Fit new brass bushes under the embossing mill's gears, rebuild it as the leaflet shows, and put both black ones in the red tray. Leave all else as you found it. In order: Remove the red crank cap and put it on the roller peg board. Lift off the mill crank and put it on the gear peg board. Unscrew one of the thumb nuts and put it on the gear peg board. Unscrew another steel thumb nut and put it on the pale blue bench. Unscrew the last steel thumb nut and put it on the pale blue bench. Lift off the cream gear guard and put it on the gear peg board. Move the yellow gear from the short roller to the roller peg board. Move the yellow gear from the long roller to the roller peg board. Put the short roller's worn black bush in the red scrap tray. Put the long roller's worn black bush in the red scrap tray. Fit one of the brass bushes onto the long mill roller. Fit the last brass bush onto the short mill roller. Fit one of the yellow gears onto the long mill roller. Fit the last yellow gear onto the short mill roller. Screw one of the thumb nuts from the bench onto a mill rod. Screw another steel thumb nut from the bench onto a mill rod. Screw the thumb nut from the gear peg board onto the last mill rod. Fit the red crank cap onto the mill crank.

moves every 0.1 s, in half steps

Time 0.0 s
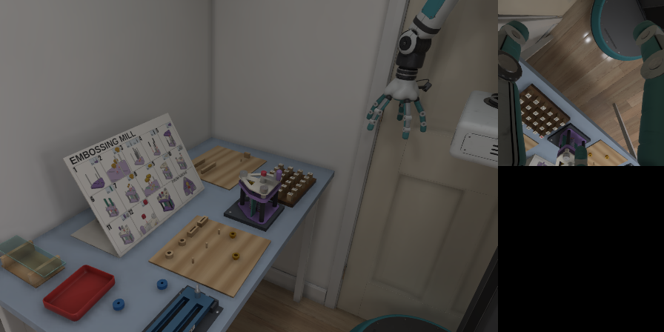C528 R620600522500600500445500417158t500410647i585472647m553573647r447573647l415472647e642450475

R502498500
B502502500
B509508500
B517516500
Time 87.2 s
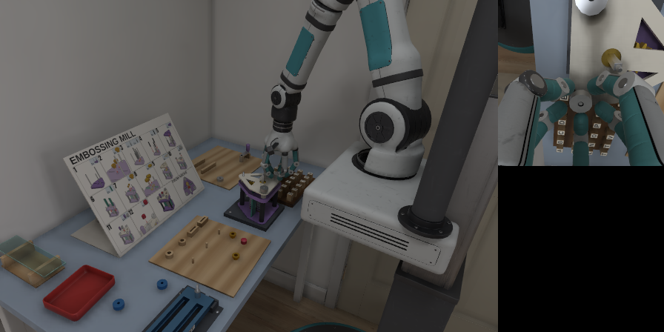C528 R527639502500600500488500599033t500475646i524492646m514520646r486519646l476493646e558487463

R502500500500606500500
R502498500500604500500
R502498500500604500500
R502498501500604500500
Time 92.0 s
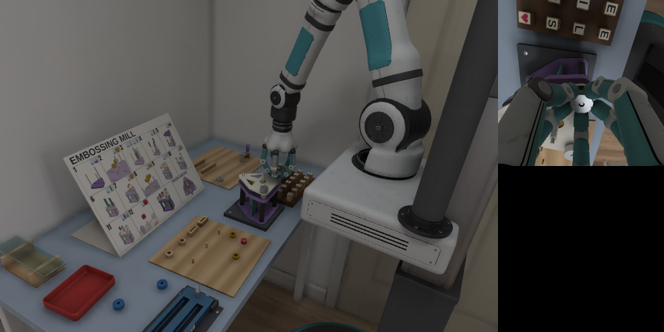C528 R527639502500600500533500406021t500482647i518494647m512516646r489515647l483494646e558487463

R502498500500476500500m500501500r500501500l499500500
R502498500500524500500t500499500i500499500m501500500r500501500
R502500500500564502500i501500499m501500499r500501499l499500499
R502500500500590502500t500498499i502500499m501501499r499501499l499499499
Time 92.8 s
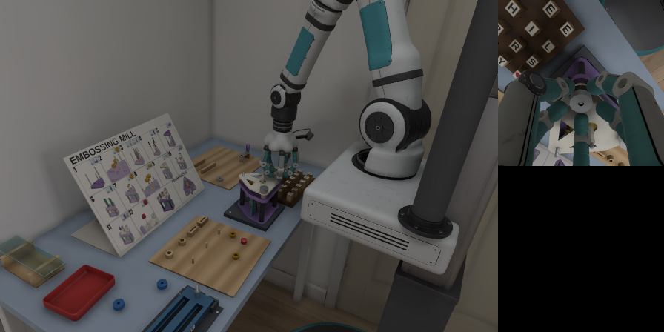C528 R527639502500600500443500418034t500475646i523492647m515521646r486520646l477492646e558487463

R502500500500606500500
R502498500500604500500
R502498500500604500500
R502498500500606500500
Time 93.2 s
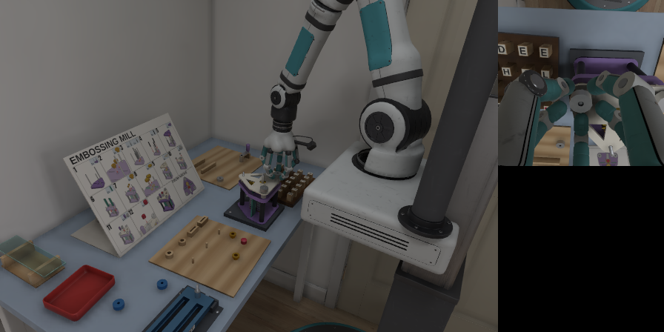C528 R527639502500600500401500484034t500475647i524492647m515520647r486520646l476492646e558487463

R502500500500606500500
R500500500500604502500
R500498500500604502500
R502498500500606500500
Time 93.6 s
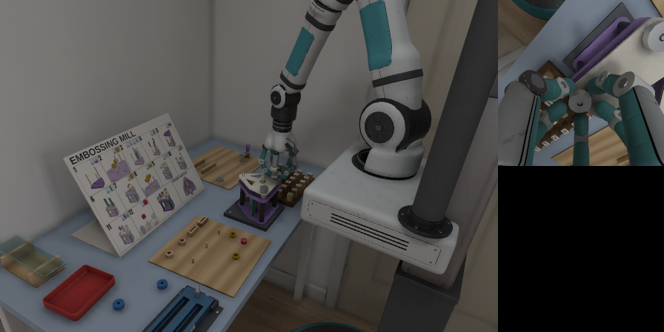C528 R527639502500600500426500567034t500475647i524492647m515520647r486520646l476492646e558487463

R504498501500606500500
R502500501500604500500
R502500500500604500500
R502498500500604500500
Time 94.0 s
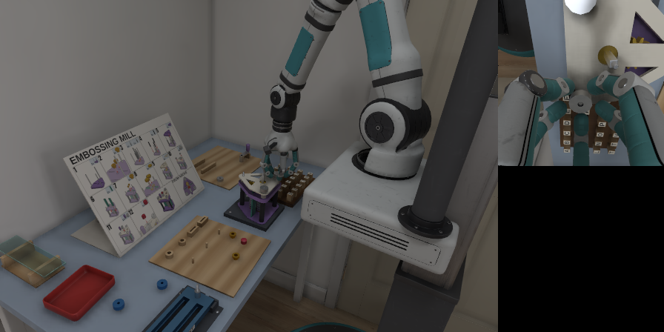C528 R527639502501600500496500600034t500475647i524492647m515520647r486520646l476492646e558487463

R502498500500606502500
R502498500500606502500
R502498500500604500500
R502498500500604500500
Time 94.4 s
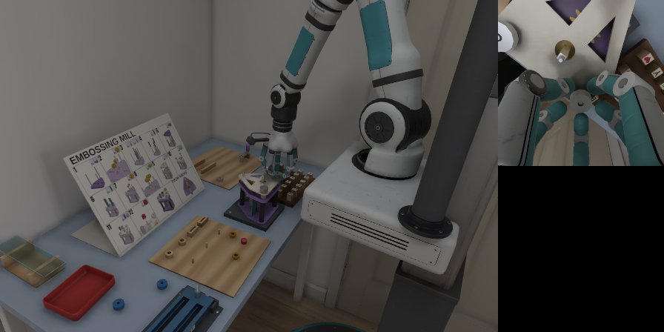C528 R527639502500600500569500573034t500475646i524492647m515520647r486520646l476492646e558487463

R502500500500606500500
R502500500500606500500
R502498500500604500500
R502498500500604500500
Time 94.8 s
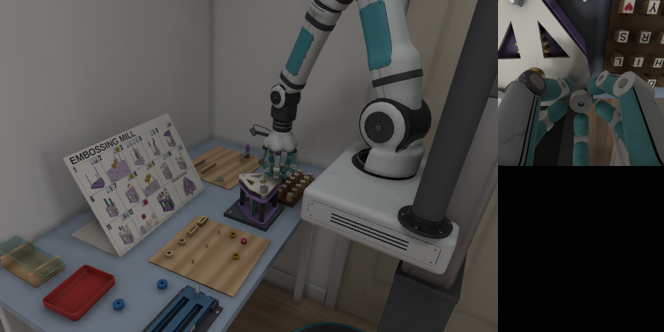C528 R527639502500600500599500512034t500475647i524492647m515520647r486520646l476492646e558487463

R502498500500606500500
R502500500500596500500t500503500i497501500m497497499r501498500l502501500
R500500500502576500500t500505500i495502500m496495499r502496500l504501500
R502498500502550500500t500505500m497496500r503496500
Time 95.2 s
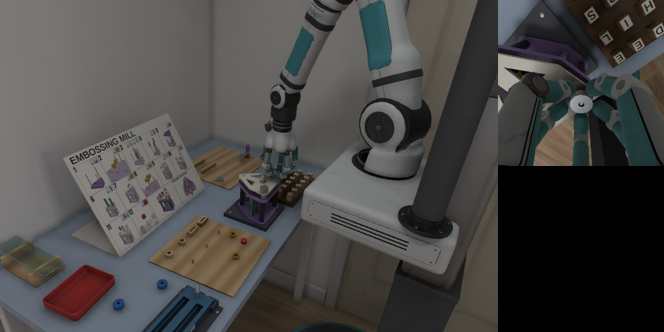C528 R527639502500600500581500441027t500479647i521493647m512517646r487518647l479493646e558487463

R502498500500522500500t500505500i495502500m497496500r503496500l504502500
Rt500505500i495502500m500501500r503496500l504502500
Rt500500499i497501500m500501500r503496500l504502500
Rt500502499i498501499m498498499r501498499l501500500
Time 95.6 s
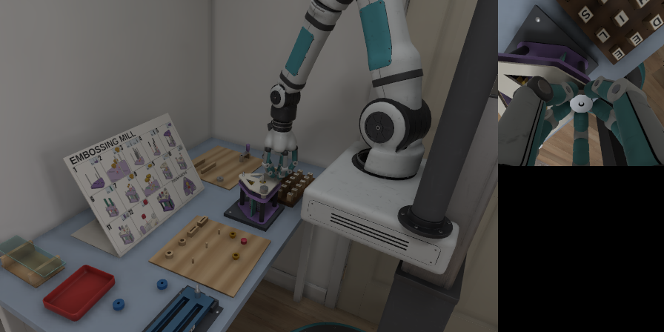C528 R527639502500600500578500437024t500481647i518494648m512517647r489516648l481494647e558487463

R502500500500490500500t500506497i492502495m495492496r504494495l506502496
R502500500500468500500t500510496i487504493m492488494r507490493l511503494
R502500500500442502500t500510495i485504492m492488493r509489493l512504493
R502498500500416502500t500510495r509489493l512504493
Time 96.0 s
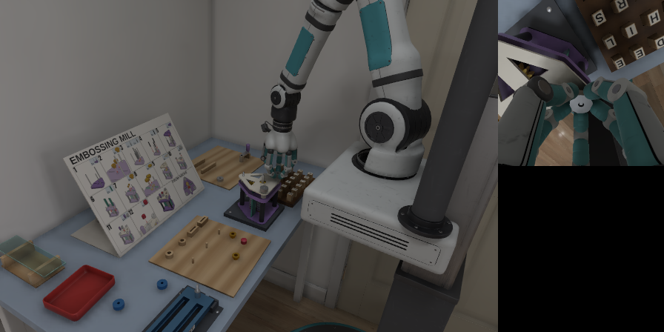C528 R527639502500600500594500465021t500482646i517495646m511515646r489515646l482494646e558487463

R502498500500400500500t500511494i485504491m491487492r510487492l514505492
R502498500500396500500
R502498500500394500500
R502498500500394500500i485504492
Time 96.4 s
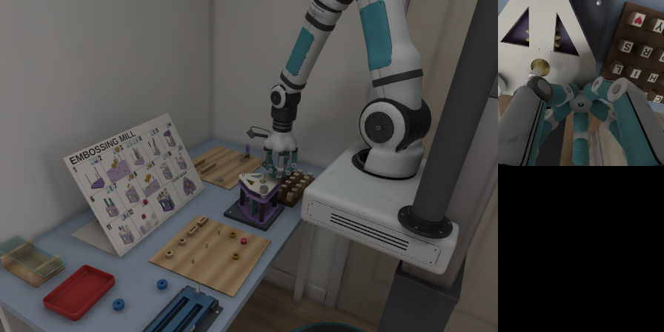C528 R527639502500600500591500542020t500482646i517495646m510515646r489515646l482494646e558487463

R502498500500396500500
R502498500500396500500
R502498500500394500500
R502498500500394500500
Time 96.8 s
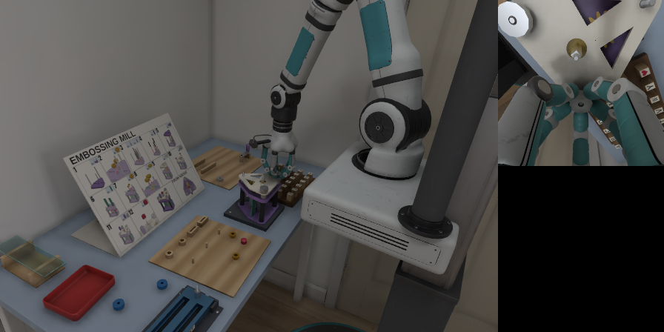C528 R527639502500600500543500590020t500482646i517495646m510515646r489515646l482494646e558487463

R502498500498394500500
R502498500498394500500
R502498501500396500500
R502498500500396500500
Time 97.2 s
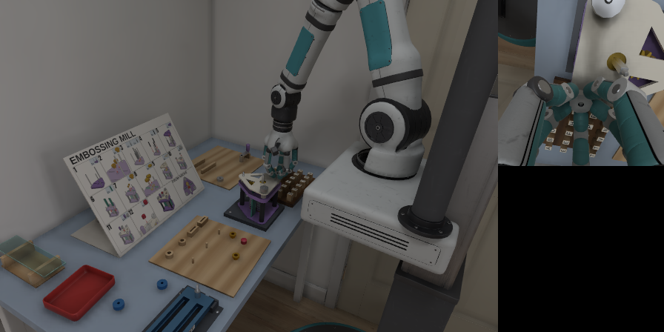C528 R527639502500600500457500590020t500482646i517495646m510515646r489515646l482494646e559487463

R500498500500394500500
R502498500500394500500
R502498500500394500500
R500498500500396500500
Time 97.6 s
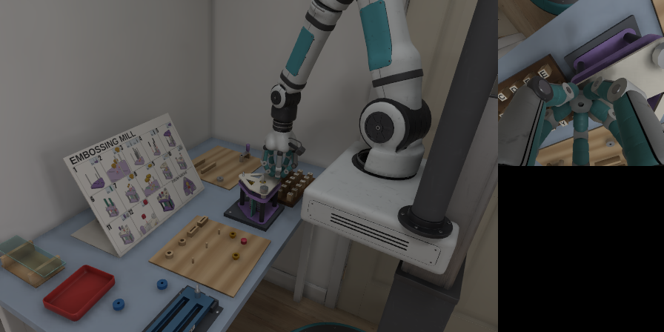C528 R528639502500600500409500541020t500482646i517495646m510515646r489515646l482494646e558487463

R500498500500396500500
R500498500500394500500
R500498500500394500500
R502498500500396500500
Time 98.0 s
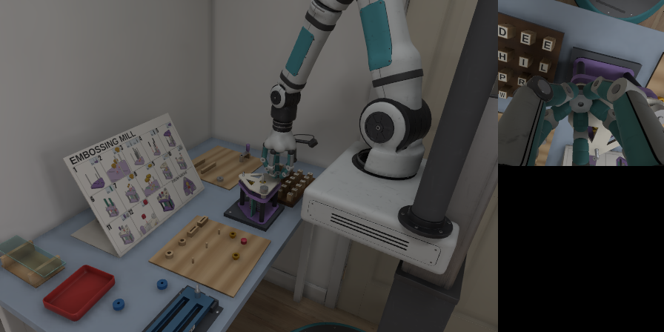C528 R528639502500600500411500454020t500482646i517494647m510515646r489515646l482494646e558487463

R502498500500396500500
R500498500500394500500
R500498500500394500500i485503491m493487492
R502498500500394502500
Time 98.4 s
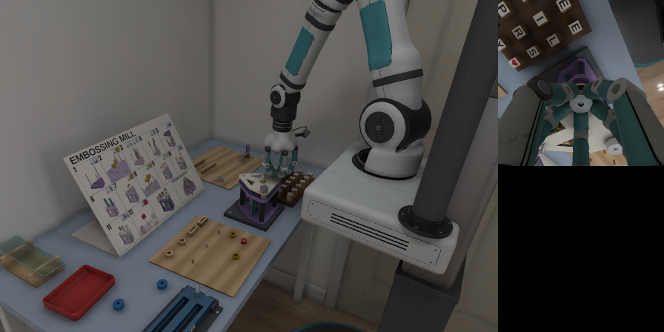C528 R527639502500600500471500404020t500482646i517494647m511514646r489515646l483494646e558487463

R502498500500394502500
R500498500500400500500t500508497i489503495m494491495r506491495l510504495
R500498500500418500500t500502499i497501499m498497499r502497499l503501499
R502498500500446500500t500499500i501500500m500501500r499500500l499500500
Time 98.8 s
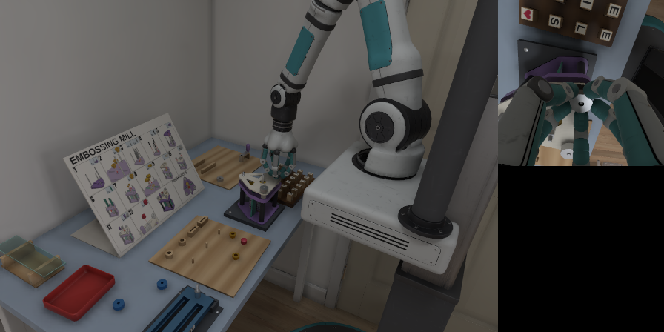C528 R527638502500600500536500407022t500481647i518494647m511515647r489515647l482494646e558487463

R502500500500494500500
R502500500500538500500t500499499m501500499r500501499l499500499
R502500500500572500500i500500499m501500499
R502498500500594500500t500497500i503499500m502503500r498503500l497499500
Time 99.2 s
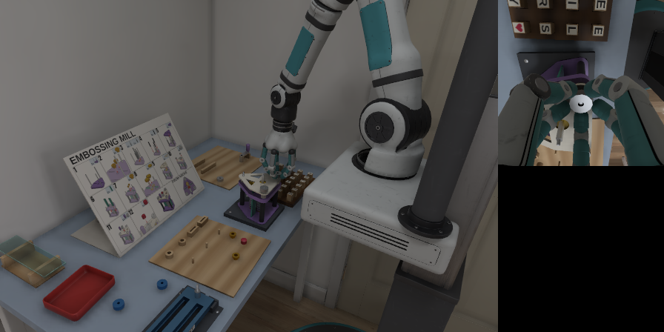C528 R527639502500600500512500401024t500480646i519493647m513516646r488517646l481494646e558487463

R500498500500602500500t500495500i506499500m502505500r497504500l495498501
R500498500500604500500t500496500i505499500m502504500
R502500500500604500500i503500500l498499500
R502500500500602500500
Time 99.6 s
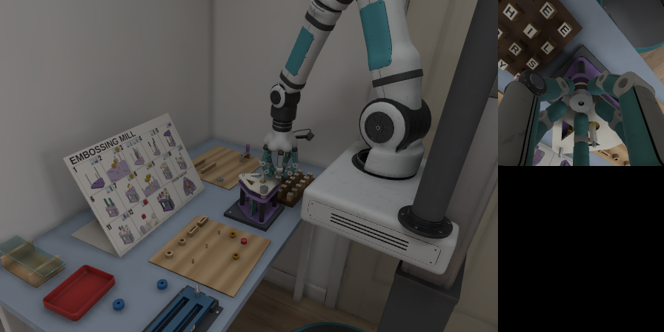C528 R527639502500600500431500427034t500475646i524492647m515520646r486520646l476492646e558487463

R502498500500602500500
R502498500500604500500
R502498500500604500500
R502500500500602500500
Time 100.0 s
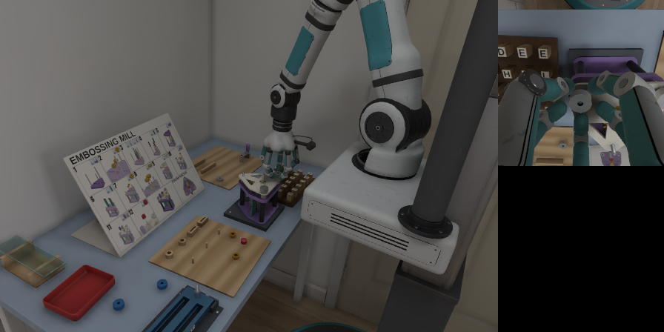C528 R527638502500600500400500497034t500475646i524493647m515520646r486520646l477492646e558487463

R502500501500602500500
R502498500500602500500
R502498500500602500500
R502498500500604500500
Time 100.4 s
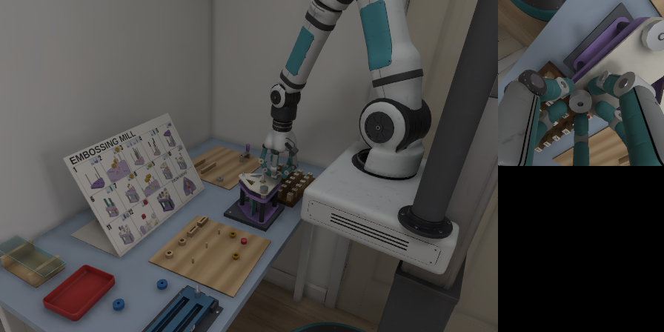C528 R527638502500600500420500560034t500475646i524493647m515520646r486520646l477492646e558487463

R502500500500604500500
R502500500500602500500
R502498500500602500500
R502498501500604500500
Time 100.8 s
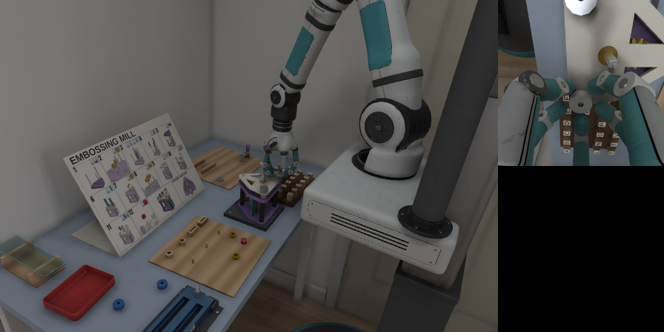C528 R527638502500600500496500600034t500475646i524493647m515520646r486520646l477492646e558487463

R502498500502604500500
R502500500502602500500
R502498500500602502500
R502498500500598502500t500502500i498500500m499499500r501498500l501501500
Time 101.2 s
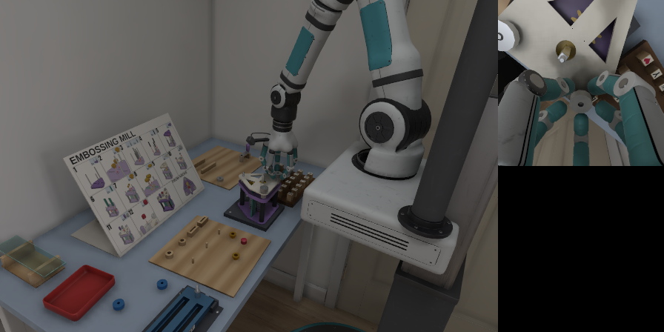C528 R527639502500600500560500580034t500475646i524493647m515520646r486520646l476492646e559487463

R502498500500578500500t500505500i495501500m497497500r503496500l504502500
R502500500500556500500
R502500500500530500500t500505500i495502500m497496500r503496500l504501500
Rt500505500i495502500m497496500r503496500l504501500
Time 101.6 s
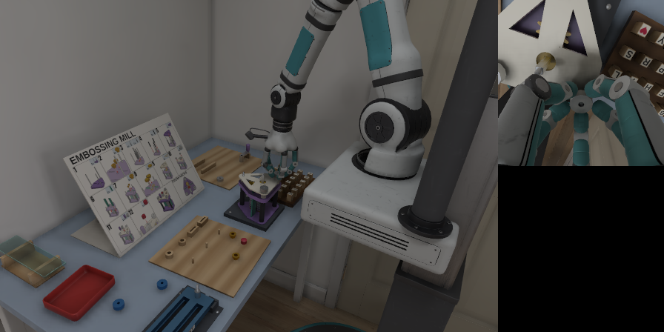C528 R527639502500600500589500546024t500480647i519494647m512517647r488517647l480494646e558487463

Rt500505500i495502500m497496500r503496500l504501500
Rt500499500i499500500m501500500r500500499l505501500
R502500500500494500500t500504498i494502497m497495497r504494497l505501498
R502500500500476500500t500508495i488504493m493490494r507490493l510503494
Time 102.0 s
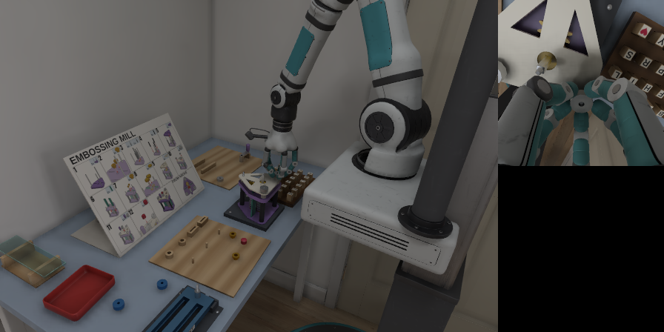C528 R527638502500600500588500548023t500481647i519494648m512516647r489516647l482494647e559487463

R502500501500452500500t500512494i483505490m490486491r510486491l514505491
R502498500500426500500
R502498500500406500500m492487492
R502498500500398500500
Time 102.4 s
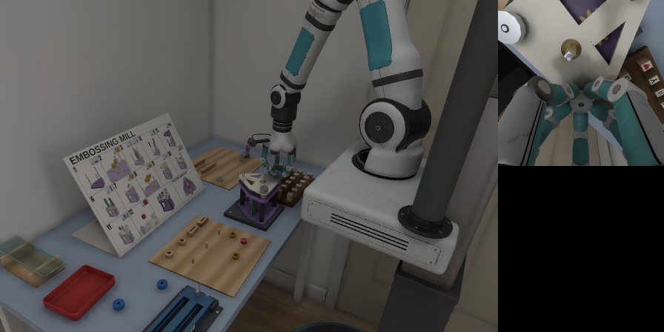C528 R527639502500600500552500585020t500482646i518495647m510516646r489515646l483494646e558487463

R502498500500398500500i484504491l513506492
R502498500498398500500
R502498501498396500500
R500498500500396500500
